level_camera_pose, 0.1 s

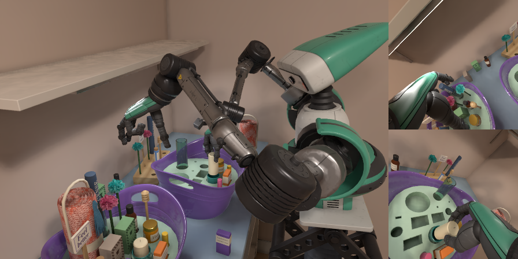R 57 468 920, 2 100 2, -37 -1 93, 29, tips 16 24 125, 24 68 125, 6 68 125, -10 43 56, -22 41 51. L -133 305 690, 0 100 0, 95 0 -32, 96, tips 15 12 123, 24 -105 124, 6 -106 125, -10 -40 66, -22 -39 60. Base. Camera 684, -1 37 93, 100 2 0
R514617480502600502463499593029t500500500i500500500m500500500r500500500l500500500 L467576423500600500595500468096t500500500i500500500m500500500r500500500l500500500 B500500500

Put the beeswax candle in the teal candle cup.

R514617480502600502463499593014t501512498i499493498m500494498 Lr500500501
